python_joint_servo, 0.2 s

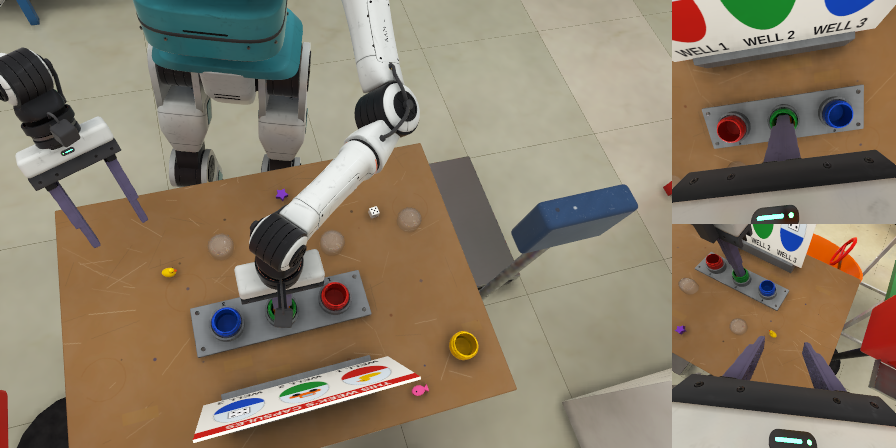R joints 50 35 -45 116 -126 88 21, 509 -93 141, 43 34 -84, 62 -78 0, 71. L joints 64 20 -55 64 -127 97 51, 597 183 39, 7 2 -100, 31 -95 0, 0. Torso joints 373. Base. Camera 835 212 925, -42 6 -91, -5 99 9
right.servo_j([0.875, 0.611, -0.793, 2.033, -2.205, 1.542, 0.366])
right.gripper.move(0.071)
left.servo_j([1.115, 0.343, -0.964, 1.115, -2.209, 1.692, 0.896])
left.gripper.move(0.000)
torso.move(0.373)
base.move(0.000, 0.000, 0.000)

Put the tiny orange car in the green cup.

left.servo_j([1.118, 0.345, -0.964, 1.115, -2.209, 1.694, 0.895])
